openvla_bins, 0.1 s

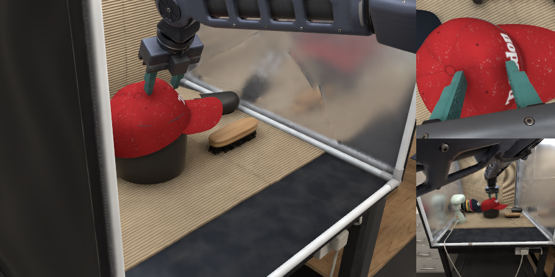R -93 -109 1069, -24 58 78, 86 -25 45, 49. Camera 646, 2 -86 -51

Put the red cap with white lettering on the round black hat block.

129 127 127 128 128 128 142
